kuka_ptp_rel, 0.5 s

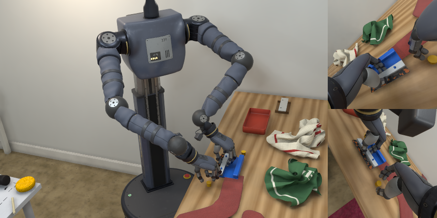R joints 57 15 -69 49 94 -52 -60, 621 -28 37, 1 6 -100, 24 97 6, 31, tips 15 24 124, 24 70 125, 6 70 125, -10 40 63, -22 39 57. L joints 78 12 -120 83 -130 81 -45, 547 93 26, 0 0 -100, -69 -73 0, 16, tips 15 -30 124, 24 -61 126, 6 -61 125, -10 -40 64, -21 -39 58. Torso joints 771. Camera 1695 -594 1025, -82 31 -48, 39 92 -7

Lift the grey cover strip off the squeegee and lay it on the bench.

R: PTP_REL {A1 -0.06, A2 0.80, A3 -0.17, A4 1.69, A5 -0.41, A6 0.06, A7 1.16}
R: SET_ring({ring_x 0.0, ring_y 0.0, ring_z 2.8})
R: SET_little({little_x 0.7, little_y -0.1, little_z 1.0})
L: GRIP(1.1)
L: SET_thumb({thumb_x -0.8, thumb_y 1.3, thumb_z 0.5})
L: SET_index({index_x 0.0, index_y 1.0, index_z 0.4})
L: SET_middle({middle_x 0.0, middle_y 1.0, middle_z -0.2})
L: SET_ring({ring_x 0.1, ring_y -0.1, ring_z -4.4})
L: SET_little({little_x -0.5, little_y -1.4, little_z -3.3})
